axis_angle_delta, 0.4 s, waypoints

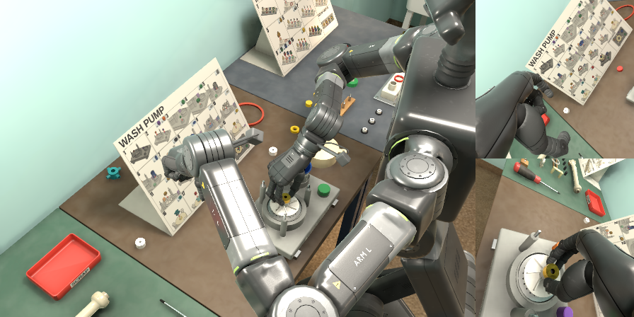R 269 45 929, 0 0 -100, 61 79 0, 19, tips 14 29 124, 24 63 125, 6 62 125, -10 43 56, -22 42 51. L 417 253 1143, 1 0 -100, -77 64 -1, 41, tips 15 -8 117, 15 -85 118, 6 -43 74, -10 -40 66, -21 -39 59. Base. Camera 100 855 1927, 24 -65 -72, -94 -35 1

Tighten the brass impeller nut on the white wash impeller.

right position: -0.1 0.2 0.0; rotation: -0.01 0.00 -1.00 46.7; gripper: 0.4; thumb: 0.2 1.1 -0.3; index: -0.1 -0.7 -0.2; middle: 0.0 -0.6 -0.2; ring: 0.0 0.1 0.0; little: 0.0 0.0 0.0
left position: 0.0 0.1 0.0; gripper: 4.1; thumb: 0.0 0.0 0.0; index: 0.0 -0.1 0.0; middle: 0.0 -0.1 -0.1; little: 0.0 0.0 -0.1
base: 0.0 0.0 0.0
